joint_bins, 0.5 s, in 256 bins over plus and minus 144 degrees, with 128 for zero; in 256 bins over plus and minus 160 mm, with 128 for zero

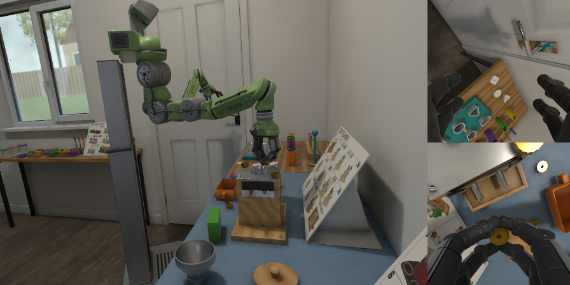R joints 45 9 72 27 129 136 -43, 440 -553 179, 1 -1 -100, -61 80 -1, 0, tips 19 -5 147, 18 7 147, -18 6 146, -18 -6 146. L joints 29 -7 63 89 125 142 -56, 512 430 328, 52 27 -81, 72 38 59, 98, tips 19 57 147, 18 -57 147, -18 -57 147, -18 57 147. Torso joints 744. Base. Camera 49 -1425 466, 21 95 -21, 97 -24 -8

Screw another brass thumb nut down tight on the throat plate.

136 131 136 118 126 130 87 1 128 128 128 128 128 128 128 128 128 128 128 128 128 128 129 128 128 128 128 198 128 128 128 128 128 128 128 128 128 128 128 128 126 128 128 128
